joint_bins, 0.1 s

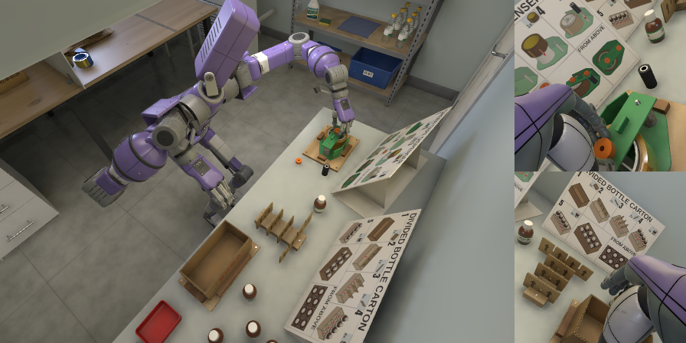R joints 150 83 -69 127 94 -98 44, 410 -305 238, 0 0 -100, 100 0 0, 96, tips 15 -12 123, 21 106 124, 4 106 125, -13 107 122. L joints 141 72 -97 108 92 -59 7, 548 276 91, 0 0 -100, -87 49 0, 23, tips 15 -27 124, 24 -64 126, 6 -64 125, -10 -40 66. Torso joints 261. Base. Camera 794 -569 935, -38 46 -81, 80 60 -3

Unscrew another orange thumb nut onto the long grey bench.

128 128 128 128 128 128 128 255 128 128 128 128 128 128 128 128 128 128 128 128 131 127 125 136 108 122 166 14 128 123 126 128 130 127 128 131 127 128 128 127 128 128 128 128
